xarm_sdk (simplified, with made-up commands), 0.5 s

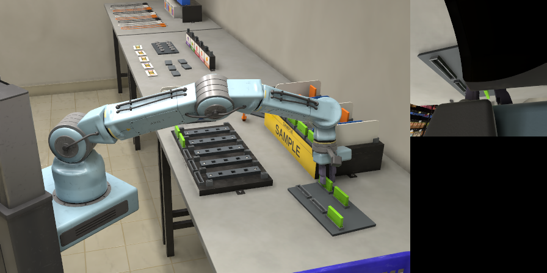R 532 -522 38, -9 -15 -98, 88 -48 -1, 20. Base. Camera -619 -1114 765, 67 61 -42, 67 -74 -1
arm.set_servo_cartesian([532.1, -522.5, 38.1, -179.5, 10.2, 61.7])
arm.set_gripper_position(234)
base.move(0.0, 0.0, 0.0)

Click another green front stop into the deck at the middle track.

arm.set_servo_cartesian([532.5, -522.2, 38.6, -179.6, 10.2, 61.7])
arm.set_gripper_position(0)
